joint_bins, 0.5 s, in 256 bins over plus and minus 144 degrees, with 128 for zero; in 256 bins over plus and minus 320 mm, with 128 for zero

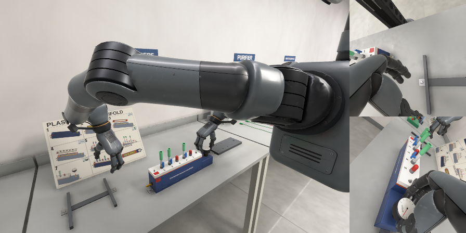R joints 87 47 -102 112 85 -25 -3, 479 46 88, 1 -2 -100, 10 99 -1, 38, tips 17 20 123, 26 75 124, 6 73 124, -13 42 57. L joints 80 86 -110 65 -53 73 22, 526 515 133, 37 23 -90, 67 60 44, 72, tips 17 -2 124, 28 -91 125, 6 -91 125, -13 -41 67. Torso joints 723. Base. Camera -87 522 491, 84 -44 -30, -47 -88 -2

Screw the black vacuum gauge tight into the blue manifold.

111 127 138 134 83 102 186 61 128 128 128 128 128 128 128 128 128 128 128 128 128 128 128 128 128 128 128 192 128 128 128 128 128 128 128 128 128 128 128 128 129 128 128 128
